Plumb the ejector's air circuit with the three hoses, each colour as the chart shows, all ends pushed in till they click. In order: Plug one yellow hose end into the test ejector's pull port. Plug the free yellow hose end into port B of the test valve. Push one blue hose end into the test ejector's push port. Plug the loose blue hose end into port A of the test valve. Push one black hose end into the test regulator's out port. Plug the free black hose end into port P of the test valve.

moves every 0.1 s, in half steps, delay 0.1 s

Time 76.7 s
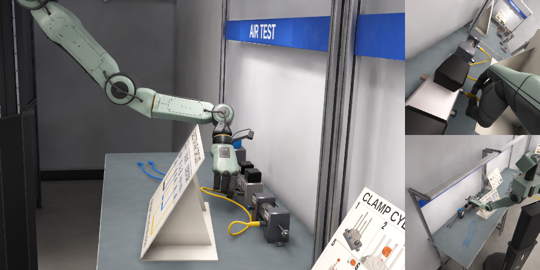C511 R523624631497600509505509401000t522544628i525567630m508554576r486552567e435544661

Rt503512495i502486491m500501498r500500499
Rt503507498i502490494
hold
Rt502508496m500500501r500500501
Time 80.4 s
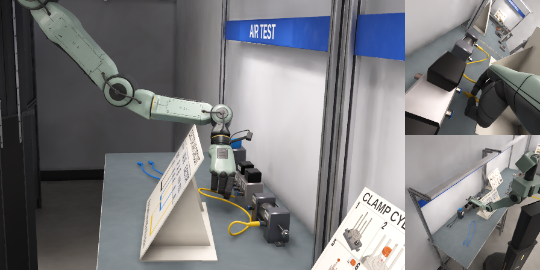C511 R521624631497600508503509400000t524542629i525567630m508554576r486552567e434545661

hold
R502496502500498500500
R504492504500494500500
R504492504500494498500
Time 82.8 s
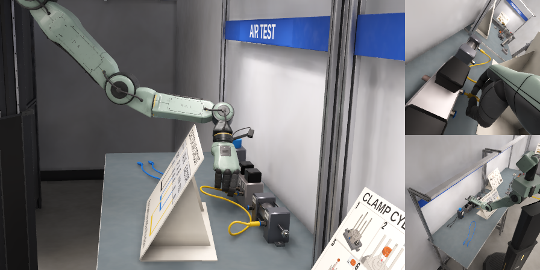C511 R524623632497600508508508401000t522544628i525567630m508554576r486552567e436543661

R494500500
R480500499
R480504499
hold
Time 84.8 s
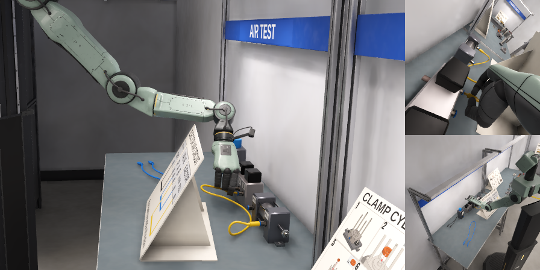C511 R524622632496600508505508400000t523542628i525567630m508555575r486552567e436543661

hold
hold
R502500500
R506506500
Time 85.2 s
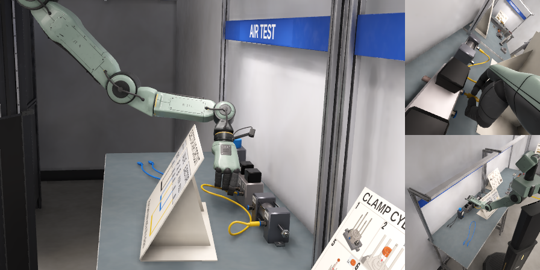C511 R524622632496600508505508401000t523542628i525567630m508555575r486552567e436543661

R512508501
R516506503t502511495i503488492
R520502505t503514494i503486491
R522502506504500500500t504516493i503484489
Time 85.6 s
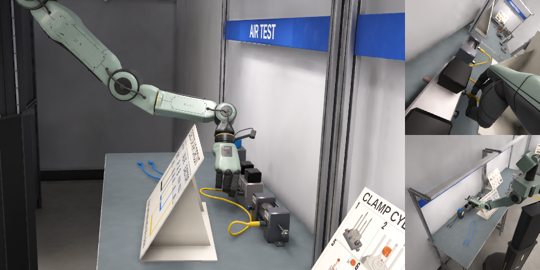C511 R525623632496600508505508400000t521543628i527567630m508555575r486552567e439541661

R521500508510500501500t505517492i502482487
R519498509516498501500t506519491i503480486
R519498509520498503500t507520490i505479485
R520498507524498504500t506521488i505479487
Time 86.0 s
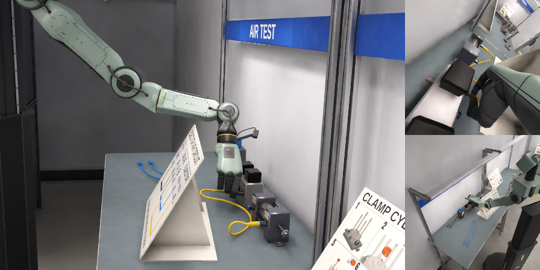C511 R526624633495598517505517402000t520544628i525568630m508555575r486552567e441538659

R521498510522498504500i504479486
R521498510504498500500
R517498511484498497500
R517496513472498494500
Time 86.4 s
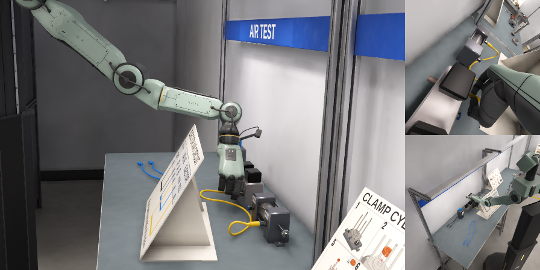C511 R527624633494597524504525403000t519545627i525568631m508555575r486552567e444534656

R517496513472498494500
R517496511482498497500
hold
R518496507
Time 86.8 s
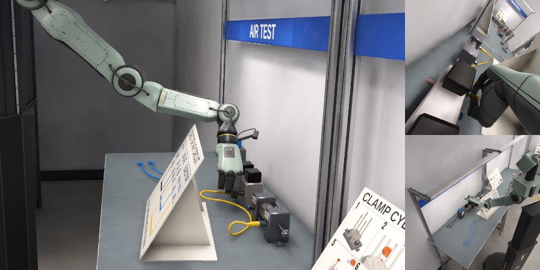C511 R527624632497600509504509401000t519545627i525569631m508555575r486552567e442537661

hold
hold
R509494509
R501492508
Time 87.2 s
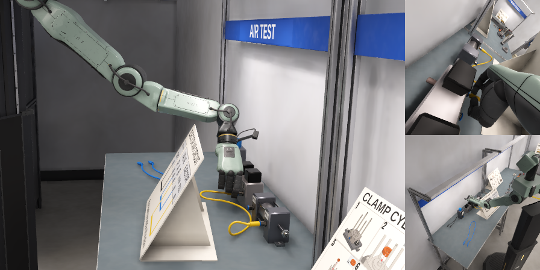C511 R527624632497600509505509401000t519545627i525569631m508555575r486552567e442537661

R503492510
R507492513
R511492513502498500500
R513492513508498501500
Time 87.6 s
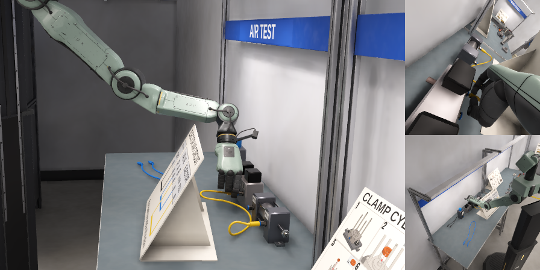C511 R527623633497600509505509401000t520546628i525569631m508555575r486552567e440539661

R515492511514498503500
R517492511520498503500
R517492513526498504500
R517494513524498504500
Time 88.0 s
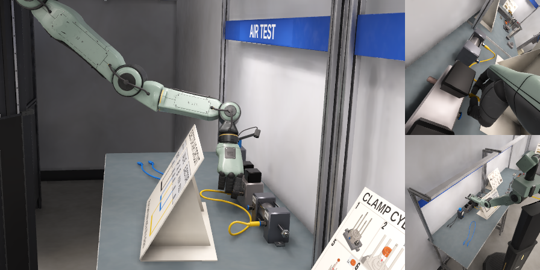C511 R527623633494597522504522402000t519546628i525570631m508555575r486552567e442536658

R517496513502498500500
R517496515480496495500
R519494515472496494500
R519492513472498494500
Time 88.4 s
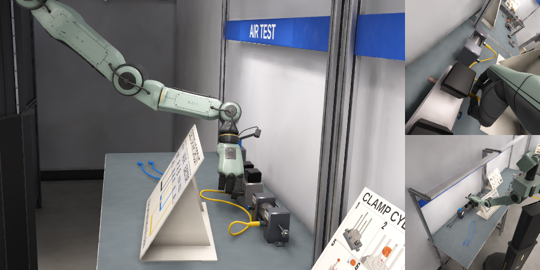C511 R527623633495598519504519402000t519546628i525570631m508555575r486552567e443536658

R519492511482498497500
hold
hold
hold
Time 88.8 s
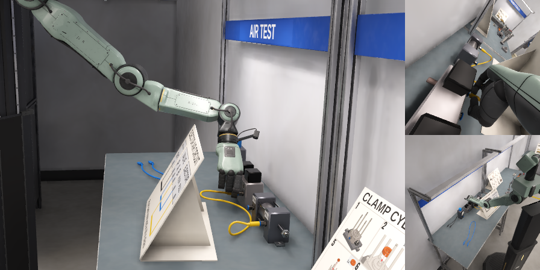C511 R527623633496599509504509401000t519546628i525570631m508555575r486552567e443536661

hold
R510498507
R504500502
R504500504
R508500507
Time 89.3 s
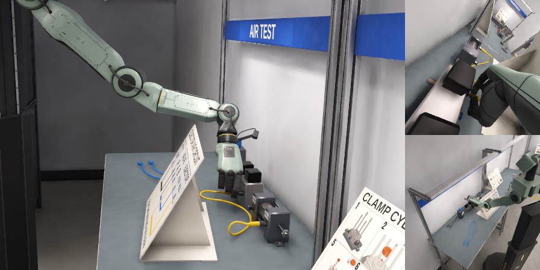C511 R527624633497600509504509401000t519546628i525569631m508555575r486552567e441538661

R511500509502498500500
R513500509508498501500
R516500507516498503500
R518500507522498504500
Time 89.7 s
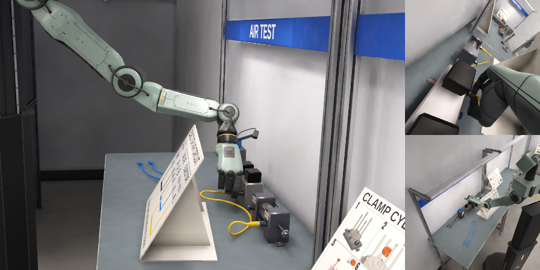C511 R527624633497599512504512401000t519546628i525569631m508555575r486552567e442537660

R518500507524498504500
R518500507522498504500
R515500509504498500500
R515502513482496497500
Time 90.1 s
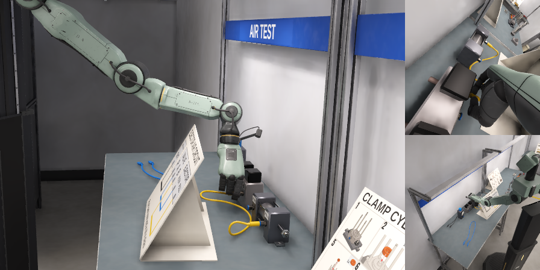C511 R527624633494596528503528404000t519546628i525569631m508555575r486552567e445533656

R515500513472496496500
R515498511472498496500
R511498509482498497500
hold
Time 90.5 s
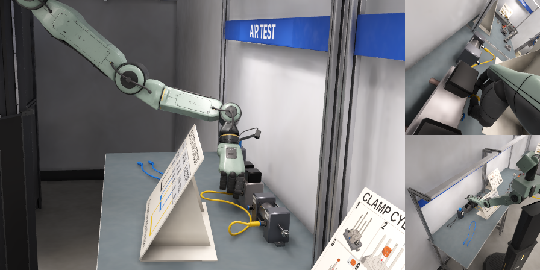C511 R528624633497599512504512401000t519546627i525569631m508555575r486552567e444535660

R510498507498498500500
hold
hold
R504498504
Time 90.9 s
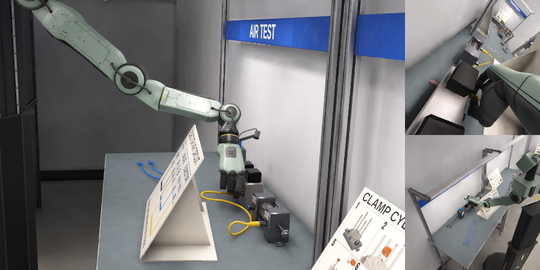C511 R528624633497600509504509401000t519546627i525569631m508555575r486552567e444535661

R498500502
R494500500
R492500499
hold
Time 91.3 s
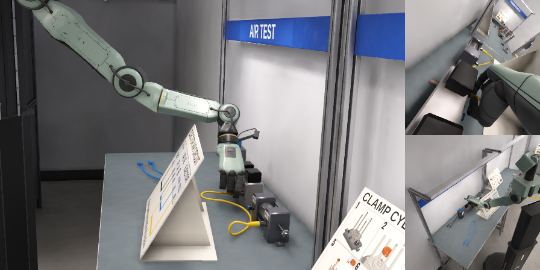C511 R528624633498600509505509401000t520546628i525569631m508555575r486552567e441538661

R494500502
hold
hold
R496500502t502510494i501488493
R498498502t499500500i500499500
